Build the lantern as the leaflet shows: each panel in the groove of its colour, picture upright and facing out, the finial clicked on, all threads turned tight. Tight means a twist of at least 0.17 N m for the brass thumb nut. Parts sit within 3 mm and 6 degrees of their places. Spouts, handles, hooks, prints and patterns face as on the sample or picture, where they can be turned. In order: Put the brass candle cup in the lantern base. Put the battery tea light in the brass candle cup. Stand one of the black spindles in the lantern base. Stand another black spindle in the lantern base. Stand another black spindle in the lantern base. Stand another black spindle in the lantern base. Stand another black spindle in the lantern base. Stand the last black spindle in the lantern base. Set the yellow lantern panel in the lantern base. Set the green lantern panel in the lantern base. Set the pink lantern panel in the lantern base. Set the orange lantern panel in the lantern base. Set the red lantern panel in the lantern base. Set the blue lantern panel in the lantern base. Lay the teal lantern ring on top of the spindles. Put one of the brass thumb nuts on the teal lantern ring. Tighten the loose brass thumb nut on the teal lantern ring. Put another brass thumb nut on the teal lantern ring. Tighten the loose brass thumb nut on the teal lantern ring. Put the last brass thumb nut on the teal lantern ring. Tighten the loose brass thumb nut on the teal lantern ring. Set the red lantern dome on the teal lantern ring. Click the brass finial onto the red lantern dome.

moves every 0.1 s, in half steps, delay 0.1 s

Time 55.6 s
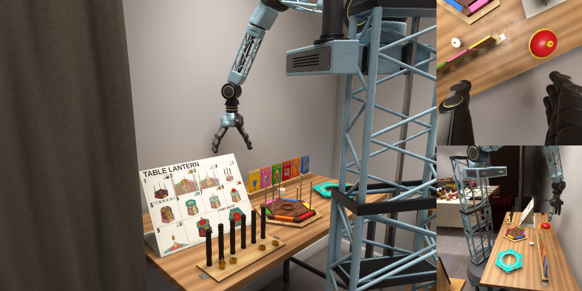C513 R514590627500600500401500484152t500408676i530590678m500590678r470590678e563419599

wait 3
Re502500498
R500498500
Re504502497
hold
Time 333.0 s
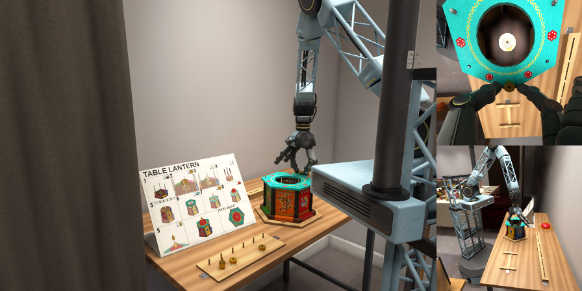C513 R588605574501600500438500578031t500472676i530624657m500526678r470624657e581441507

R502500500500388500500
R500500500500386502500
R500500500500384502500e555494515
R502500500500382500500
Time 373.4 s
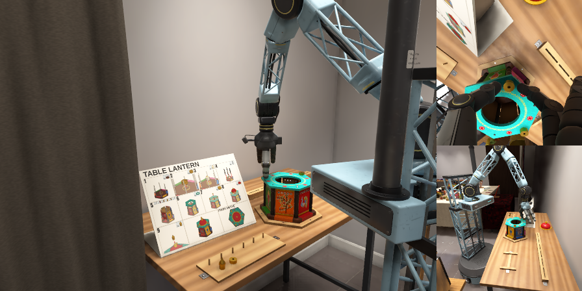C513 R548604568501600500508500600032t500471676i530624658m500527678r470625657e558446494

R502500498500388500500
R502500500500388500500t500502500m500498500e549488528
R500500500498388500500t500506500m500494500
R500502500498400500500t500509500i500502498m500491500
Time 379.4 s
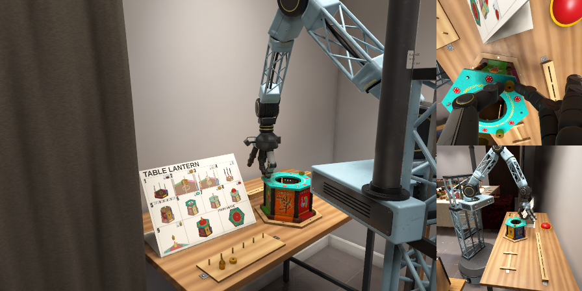C513 R548605567501600500483500599018t500478675i530615665m500520677r470611668e560445496

R500500500500608500500i500493504r500493504
R500500500500606500500i500497502e449524471
R500500500500606500500i500497502
R500500500500604500500i500495503r500496502
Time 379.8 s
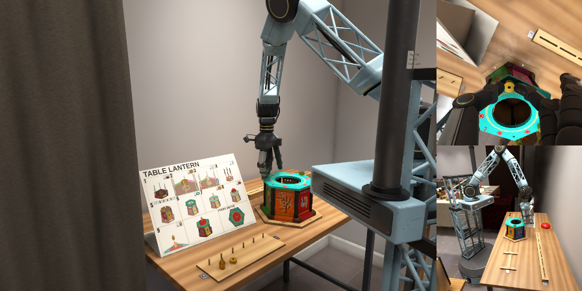C513 R548605567500600499556500583018t500478676i530607671m500520677r470604672e551450490

R500500500500604500500i500497502r500496502
R500502500500602500500e449532471
R500502500500602498500i500499500r500496502
R500502500500600498500i500499500
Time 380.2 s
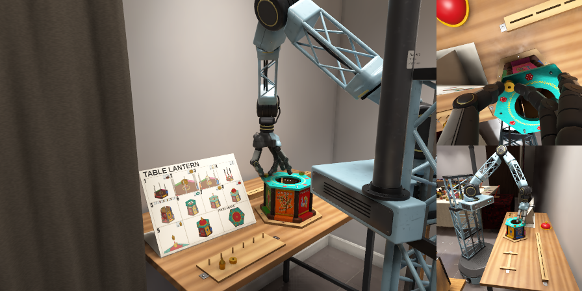C513 R548605567500600499597501525018t500479676i530604672m500520677r470600674e541455485

R500500500500598500500
R500500500500598500500i500497501r500498501e459536475
R502502500500598500500i500496502
R500502500500574498500i500495502
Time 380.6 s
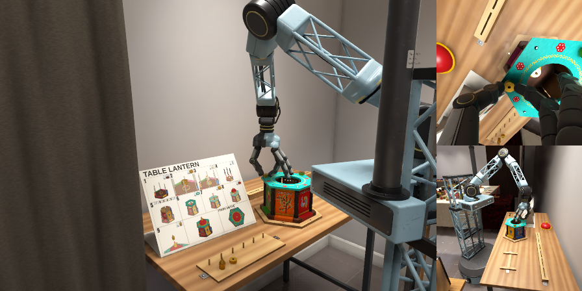C513 R548605567500600500590500457018t500479676i530603673m500520677r470597676e533462480

R500500500500538500500i500495502r500499500
hold
Ri500497501r500499500
hold
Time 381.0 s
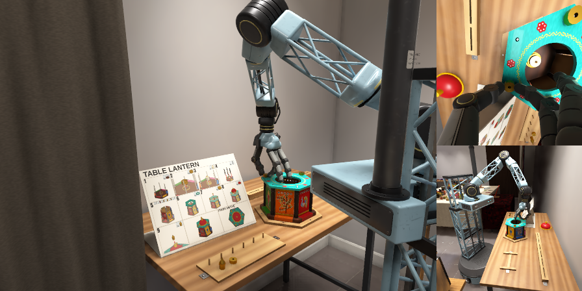C513 R548605567500600500571500429018t500479676i530596675m500520677r470596676e529466478

Rt500505498m500492497
R502500500500504500500t500501499i500501500m500498499
R502500500500498500500t500499500m500501500
R500498500500464500500e509490505
R500496500500426500500t500499500m500501500
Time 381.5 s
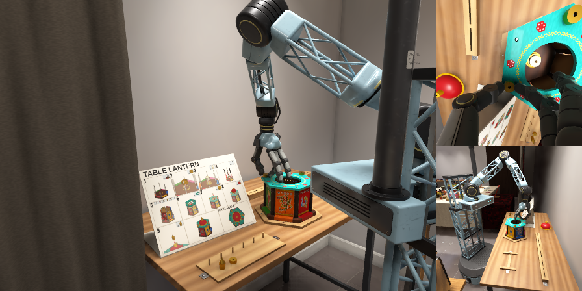C513 R548605567500600500571500429020t500478676i530596676m500521678r470595676e529465478

R502496500500406500500t500499500m500501500
R502498500500402500500t500496500m500503500
R500500500500400500500t500496500m500504500e540468521
R498500498500398500500t500496500m500502500
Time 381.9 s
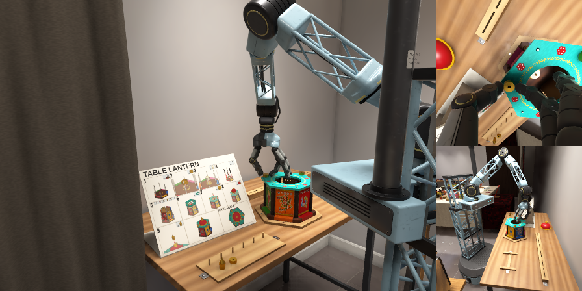C513 R548604568500600500598500479023t500476676i530596676m500523678r470595676e536459481

R500498500500398500500i500514492m500501500r500514492
R502498500500398500500i500517490r500517491
R502500500500396500500i500520487m500501500r500517490e543472526
R500500500500394500500i500515489r500515490
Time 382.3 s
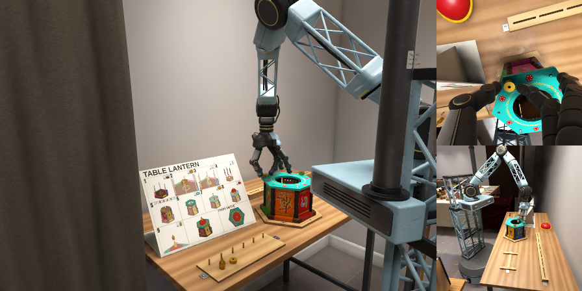C513 R548604568500600500588500548030t500472676i530606671m500525678r470605671e544453486

R500500498500394500500i500511491r500513490
R500498500500394500500i500508494r500511492
R502498500500394500500e547478526
R500498500500390500500i500503498
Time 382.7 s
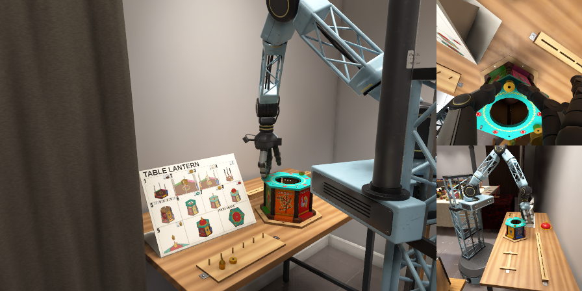C513 R548605567501600500532500595031t500472676i530622659m500526678r470622659e554448492

R500500500500388500500
R502500500500388502500r500502498e551484529
R502500500500388502500t500501500m500499500r500502498
R500502500500388500500t500505500m500496500
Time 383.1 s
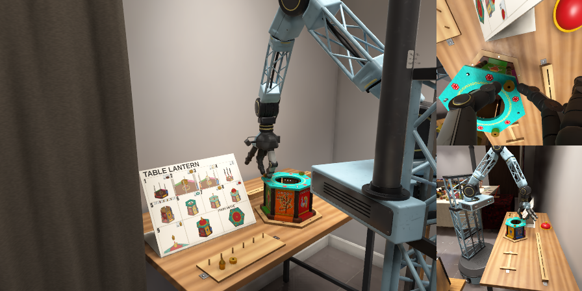C513 R548604567500600501457500590031t500472676i530625657m500526678r470623659e563444497

R500502500500392500500t500508500m500492500
R502502500500424500500t500505500m500490500
Rt500505500m500495500
R500500500500528500500t500502499i500499501m500497499r500502498
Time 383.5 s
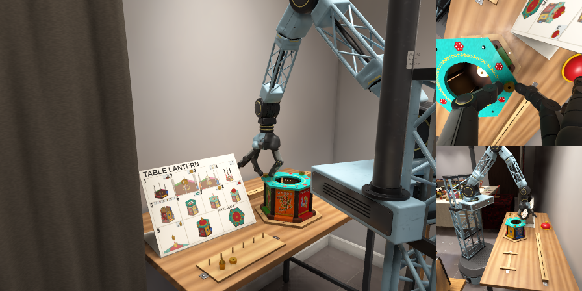C513 R548605567500600501409500540022t500477676i530625657m500522678r470622659e572442503

R500502500498580500500t500505498i500496504m500493497r500499500
R500502500498608500500t500507497i500493506m500488495r500495504e447512471
R500500500500614500500i500492506r500492506
R498500498500614500500t500508497i500490508m500489496r500493505
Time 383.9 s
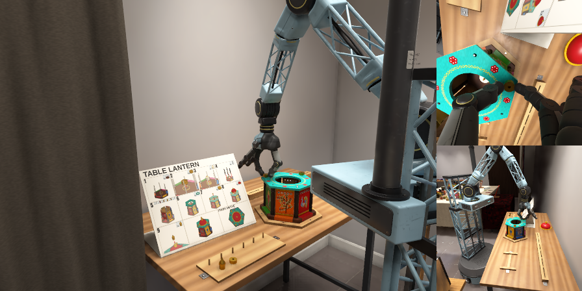C513 R548605568500600500432500573019t500478676i530622660m500520678r470618663e567444500

R498500498500614500500i500493505r500495503
R500500500500612500500i500496503r500499501
R498500500500608500500m500489496e446520469
R498500500500608500500i500497502r500503498
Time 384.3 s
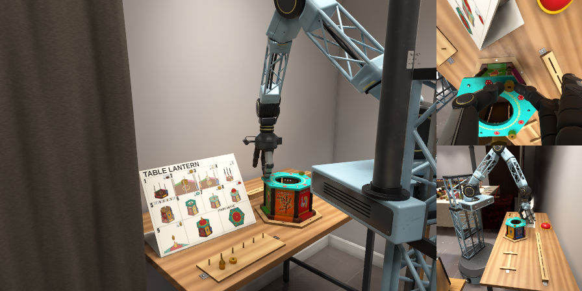C513 R548605567500600500505500600018t500478675i530610669m500520678r470605672e558447494

R500500500500608500500
R500500500500606500500
R500500500500604500500
R500500500500602498500e448534469
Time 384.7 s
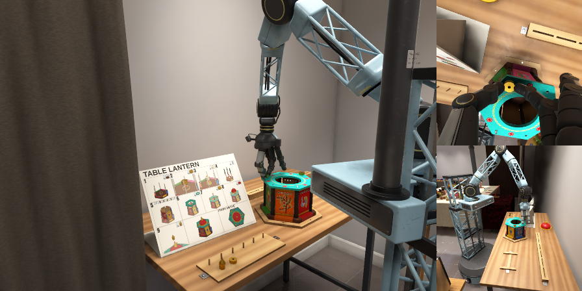C513 R548605567500600500571500570018t500478675i530607671m500520678r470606672e548451489

R500500500500602498500
R500500500500602500500
R500500500500600500500e457534476
R500500502500598500500
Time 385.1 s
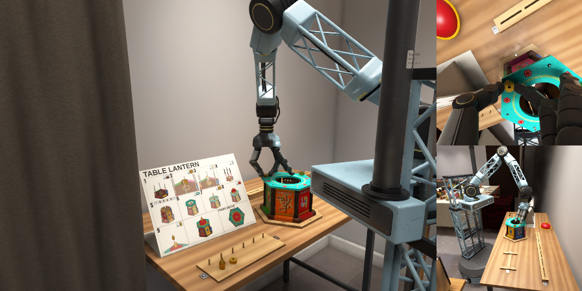C513 R548605567500600500600500506018t500479675i530607671m500520678r470606672e538457483

R500500500500598500500
R500502500500598500500e459540477
R502500500500572500500
hold
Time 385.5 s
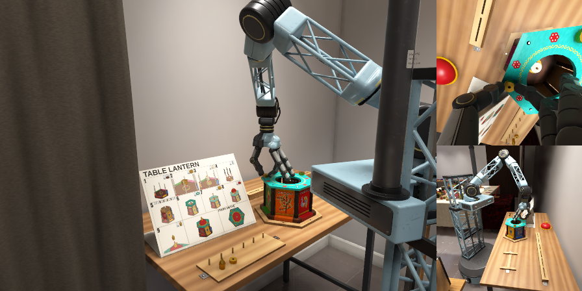C513 R548605567499600500581500441018t500479675i530607671m500520678r470606672e530464479

R502500500500508500500
hold
hold
R502500500500502500500t500504499m500492498r500501499
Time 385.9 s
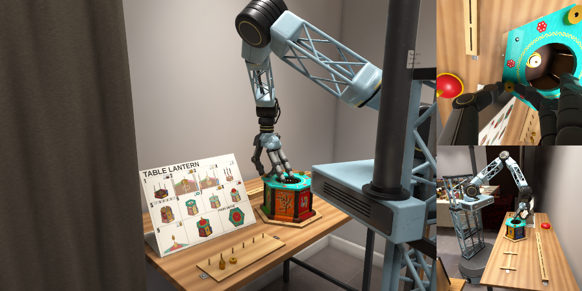C513 R548605567500600500571500429018t500479675i530607671m500520678r470606672e528466477

R502500500500500500500t500501500m500498500
R500498500500468500500t500499500m500501500r500501500
R500498500500428500500
R502496500500406500500t500499500m500501500r500503498e534466518
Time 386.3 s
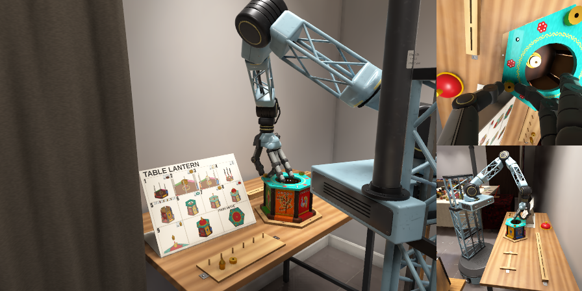C513 R548605567500600500575500434020t500478676i530607671m500521678r470603674e529465478

R502498500500402500500t500499500
R500500500500400498500t500497499m500503499r500499501
R500500500500398500500t500496499m500504499r500499501
R500498500500398500500t500497500i500502499r500502499
